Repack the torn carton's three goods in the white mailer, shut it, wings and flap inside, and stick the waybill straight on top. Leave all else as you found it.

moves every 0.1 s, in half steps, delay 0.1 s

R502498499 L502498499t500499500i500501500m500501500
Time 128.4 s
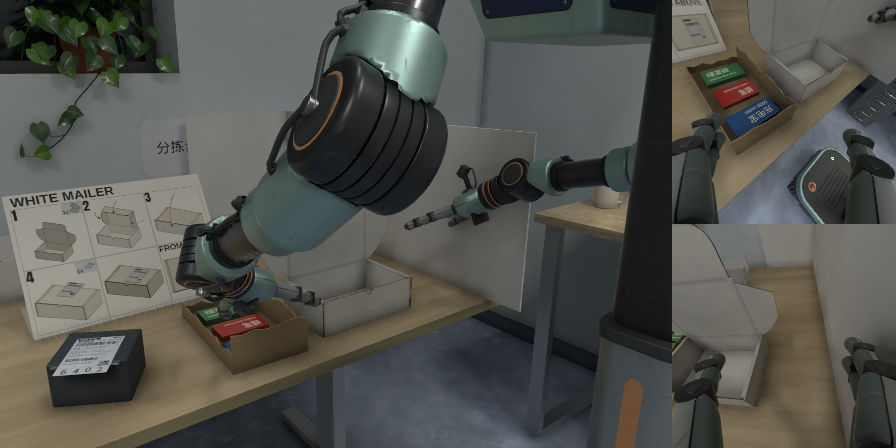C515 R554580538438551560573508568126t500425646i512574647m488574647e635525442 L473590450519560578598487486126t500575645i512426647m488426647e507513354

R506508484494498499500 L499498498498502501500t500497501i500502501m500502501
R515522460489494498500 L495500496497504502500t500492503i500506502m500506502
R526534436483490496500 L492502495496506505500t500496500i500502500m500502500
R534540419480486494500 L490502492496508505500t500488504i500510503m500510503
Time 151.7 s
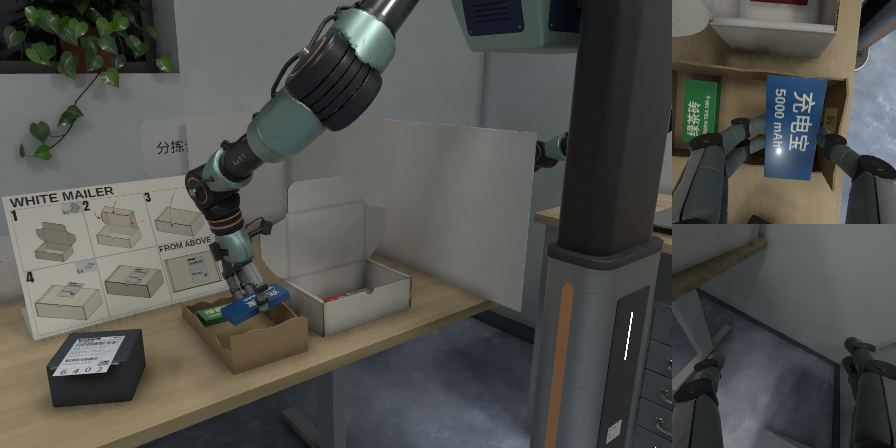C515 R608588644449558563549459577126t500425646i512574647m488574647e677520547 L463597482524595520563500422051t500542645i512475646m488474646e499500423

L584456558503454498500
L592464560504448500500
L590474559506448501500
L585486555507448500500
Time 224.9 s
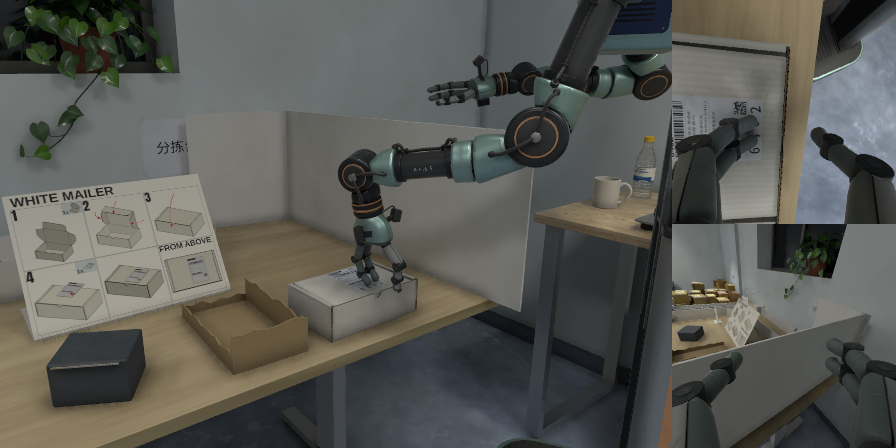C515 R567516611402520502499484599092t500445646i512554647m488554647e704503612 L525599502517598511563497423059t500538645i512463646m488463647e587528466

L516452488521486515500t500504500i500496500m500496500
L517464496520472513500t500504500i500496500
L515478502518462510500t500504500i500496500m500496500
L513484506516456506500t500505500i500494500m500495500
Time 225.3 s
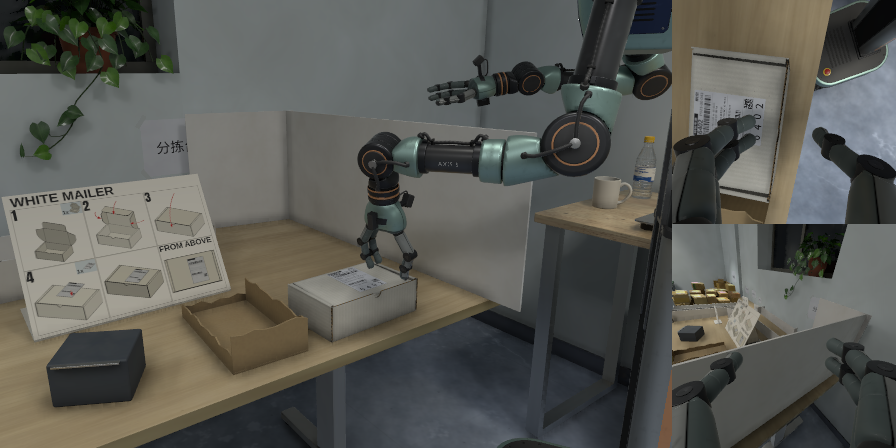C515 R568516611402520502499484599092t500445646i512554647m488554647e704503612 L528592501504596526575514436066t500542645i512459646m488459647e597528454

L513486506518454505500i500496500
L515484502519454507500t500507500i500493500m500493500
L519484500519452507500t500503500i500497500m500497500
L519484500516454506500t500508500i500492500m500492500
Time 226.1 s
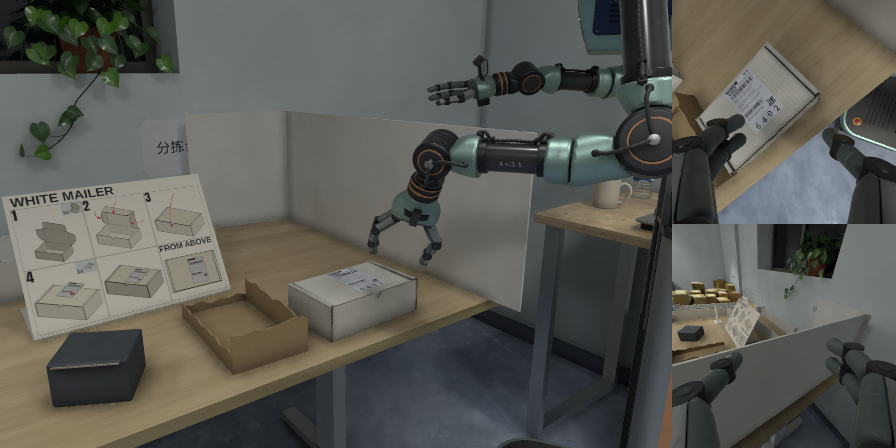C515 R568516611402520502499484599092t500445646i512554647m488554647e704503612 L533585503473586542596529503090t500554645i512447647m488447647e619525441

L517484494520456502500
L516484492523456502500
L514484489524458501500
L513484487525458498500
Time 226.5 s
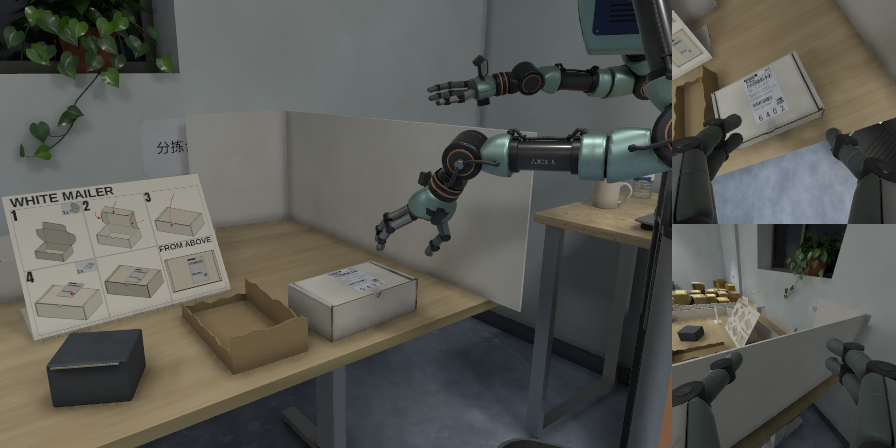C515 R568516611402520502499484599092t500445646i512554647m488554647e704503612 L536582501460580544591527533092t500555645i512446647m488446647e629522437

L514486484525458498500
L513486483528460499500
L512484478528460499500
L511484476528462499500
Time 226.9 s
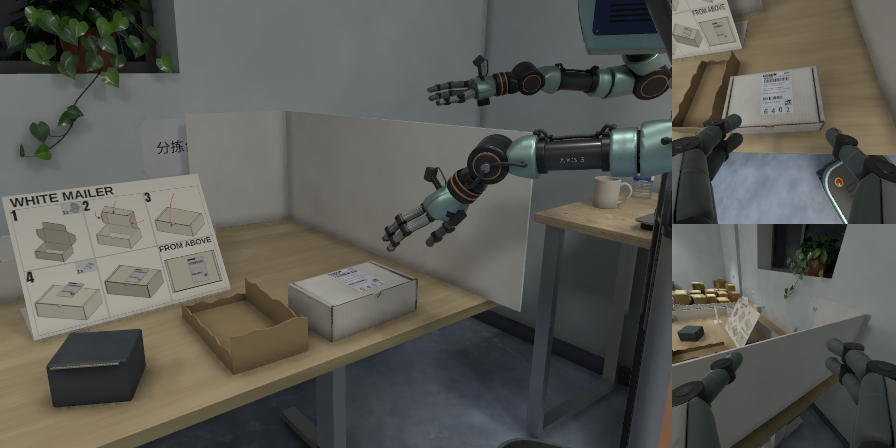C515 R568516611402520502499484599092t500445646i512554647m488554647e704503612 L538579498448572545576516563092t500555645i512446647m488446647e636517432

L509486477528462499500
L507488481523470499500
L506490487516480499500
L503494493509490499500
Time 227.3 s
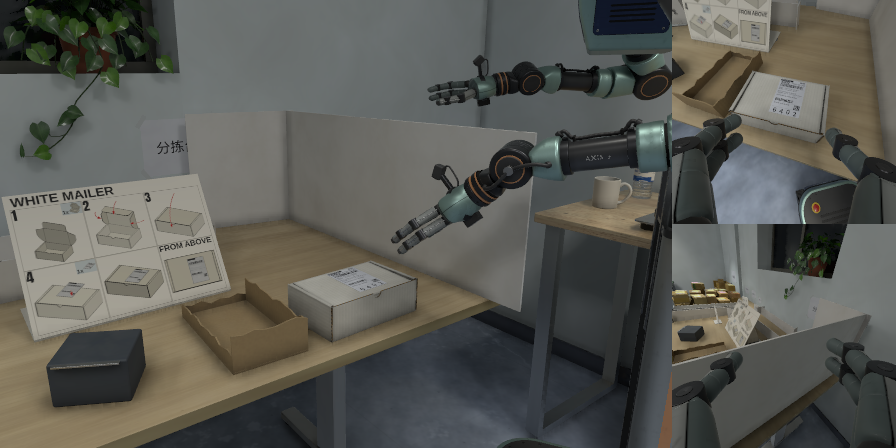C515 R568516611402520502499484599092t500445646i512554647m488554647e704503612 L540576494438565544559502581092t500555645i512446647m488446647e641513429

L501500497
L499500498
hold
hold
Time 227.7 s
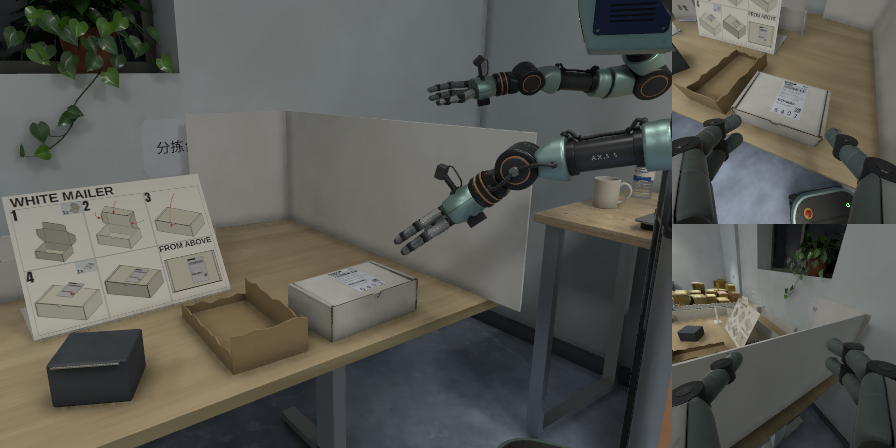C515 R568516611402520502499484599092t500445646i512554647m488554647e704503612 L540575493437564544557500582092t500555645i512446647m488446647e641513429

hold
hold
hold
hold
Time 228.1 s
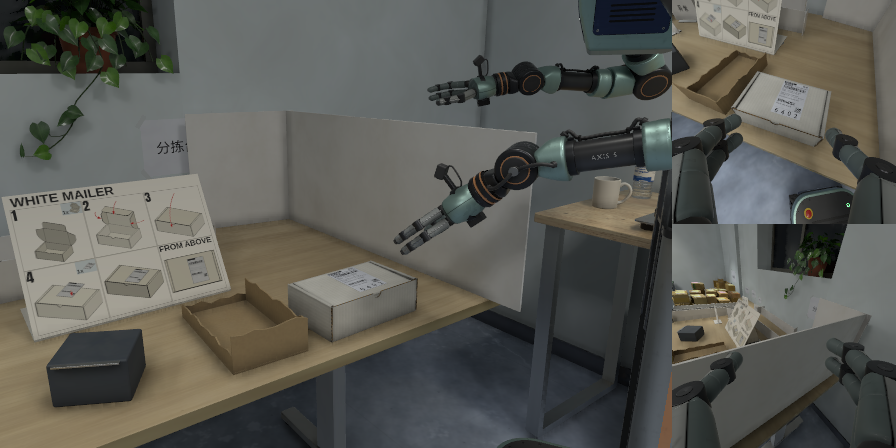C515 R568516611402520502499484599092t500445646i512554647m488554647e704503612 L540575493437564544557500582092t500555645i512446647m488446647e641513429

hold
hold
hold
hold
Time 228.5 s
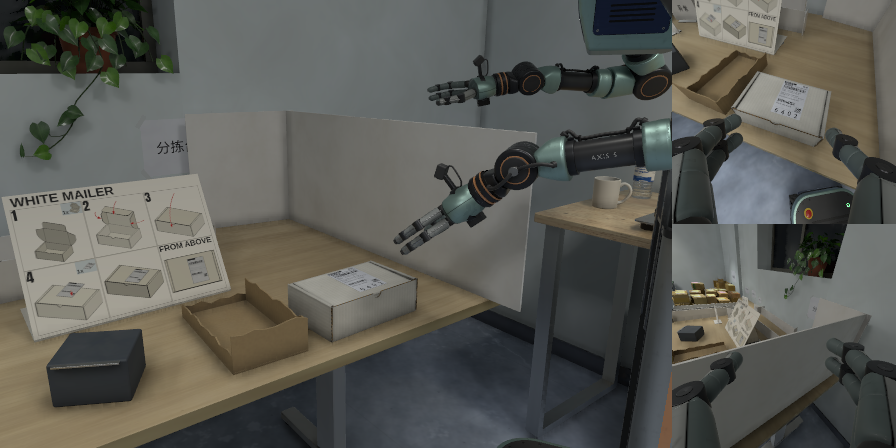C515 R568516611402520502499484599092t500445646i512554647m488554647e704503612 L540575493437564544557500582092t500555645i512446647m488446647e641513429

done
